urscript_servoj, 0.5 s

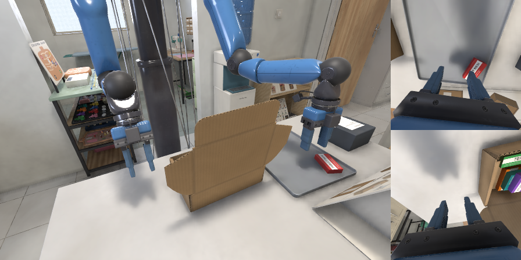R joints -4 -10 117 -2 -82 4, 462 -193 900, 42 0 -91, 0 100 0, 40. L joints 15 21 77 4 -95 -23, 567 330 873, 7 -4 -100, 15 99 -3, 56. Torso joints 745. Base. Camera 872 -197 1234, -80 32 -51, 40 91 -5
servoj([-0.0765, -0.1733, 2.0392, -0.0320, -1.4301, 0.0756]) # right
rq_move(145) # right
servoj([0.2594, 0.3736, 1.3468, 0.0628, -1.6598, -0.4027]) # left
rq_move(102) # left
set_torso([0.745])
set_base([0.000, 0.000, 0.0000])

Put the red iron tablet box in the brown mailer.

servoj([-0.0751, -0.1748, 2.0409, -0.0312, -1.4300, 0.0745]) # right
servoj([0.3222, 0.5559, 1.0490, 0.0466, -1.5530, -0.7410]) # left
rq_move(94) # left
set_base([0.000, 0.000, -0.0001])
